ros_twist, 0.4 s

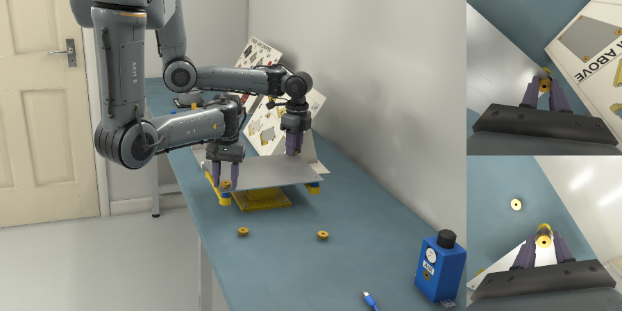R 219 35 113, 0 0 -100, -98 20 0, 37. L 429 265 114, 0 0 -100, 66 75 0, 24. Base. Camera 221 -1138 708, 1 92 -40, 100 -1 2

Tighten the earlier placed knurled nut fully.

right_twist: {linear: {x: 0.000, y: -0.001, z: 0.001}, angular: {x: 0.00, y: -0.01, z: 2.06}}
right_gripper: {position: 0.037}
left_twist: {linear: {x: 0.000, y: 0.000, z: 0.000}, angular: {x: 0.01, y: 0.00, z: -2.07}}
left_gripper: {position: 0.000}
cmd_vel: {linear: {x: 0.000, y: 0.000}, angular: {z: 0.000}}
